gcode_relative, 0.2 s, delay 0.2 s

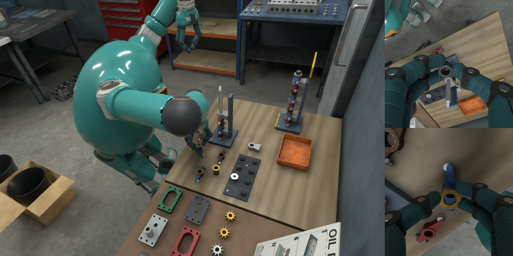R 321 -157 45, 0 0 -100, -90 -43 0, 18, tips 0 -18 144, 12 16 146, -12 18 146. L 295 57 371, -2 0 -100, 76 65 -1, 7, tips 0 12 145, 12 -12 145, -12 -13 147. Base. Camera 431 -844 780, -14 72 -68, 99 9 -10

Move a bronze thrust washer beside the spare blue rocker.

T1 G91 G1 X-1.0 Y0.6 Z-5.1 A-0.4 B0.3 C0.1 S2.6
T2 G91 G1 X0.0 Y0.0 Z0.0 A0.0 B0.0 C0.0 S0.0
